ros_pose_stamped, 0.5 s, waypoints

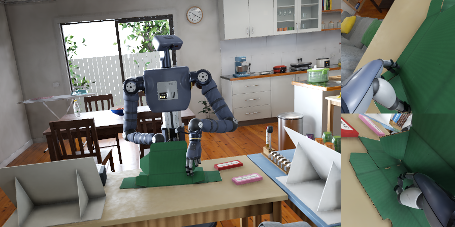R 400 15 -4, 17 11 -98, 86 48 20, 0, tips 33 78 94, 29 111 121, 5 41 64, -10 37 59, -22 38 55. L 458 121 57, -24 9 -97, -91 33 26, 92, tips 14 5 124, 28 -103 124, 6 -101 125, -10 -40 66, -22 -39 60. Base. Camera 1850 113 659, -98 -6 -21, -4 99 -9
right_pose: {position: {x: 0.4002, y: 0.0149, z: -0.0037}, orientation: {x: 0.504, y: 0.858, z: 0.090, w: 0.048}}
right_gripper: {position: 0.0000}
right_thumb: {thumb_x: 0.0329, thumb_y: 0.0777, thumb_z: 0.0944}
right_index: {index_x: 0.0288, index_y: 0.1106, index_z: 0.1212}
right_middle: {middle_x: 0.0054, middle_y: 0.0406, middle_z: 0.0643}
right_ring: {ring_x: -0.0101, ring_y: 0.0375, ring_z: 0.0586}
right_little: {little_x: -0.0219, little_y: 0.0377, little_z: 0.0548}
left_pose: {position: {x: 0.4579, y: 0.1210, z: 0.0572}, orientation: {x: 0.570, y: -0.811, z: -0.108, w: 0.072}}
left_gripper: {position: 0.0920}
left_thumb: {thumb_x: 0.0136, thumb_y: 0.0048, thumb_z: 0.1244}
left_index: {index_x: 0.0279, index_y: -0.1034, index_z: 0.1239}
left_middle: {middle_x: 0.0060, middle_y: -0.1009, middle_z: 0.1248}
left_ring: {ring_x: -0.0097, ring_y: -0.0405, ring_z: 0.0663}
left_little: {little_x: -0.0217, little_y: -0.0386, little_z: 0.0597}
base: {forward: 0.0000, left: 0.0000, turn_left: 0.000}

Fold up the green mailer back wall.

right_pose: {position: {x: 0.3987, y: 0.0119, z: -0.0169}, orientation: {x: 0.505, y: 0.860, z: 0.062, w: 0.037}}
right_thumb: {thumb_x: 0.0329, thumb_y: 0.0777, thumb_z: 0.0943}
right_index: {index_x: 0.0277, index_y: 0.0934, index_z: 0.1262}
right_middle: {middle_x: 0.0054, middle_y: 0.0404, middle_z: 0.0651}
right_ring: {ring_x: -0.0102, ring_y: 0.0375, ring_z: 0.0583}
right_little: {little_x: -0.0221, little_y: 0.0371, little_z: 0.0555}
left_pose: {position: {x: 0.4687, y: 0.1286, z: 0.0571}, orientation: {x: 0.438, y: -0.869, z: -0.204, w: 0.105}}
left_gripper: {position: 0.0755}
left_thumb: {thumb_x: 0.0167, thumb_y: 0.0048, thumb_z: 0.1244}
left_index: {index_x: 0.0253, index_y: -0.0939, index_z: 0.1271}
left_middle: {middle_x: 0.0061, middle_y: -0.0980, middle_z: 0.1255}
left_ring: {ring_x: -0.0098, ring_y: -0.0404, ring_z: 0.0660}
left_little: {little_x: -0.0215, little_y: -0.0386, little_z: 0.0597}
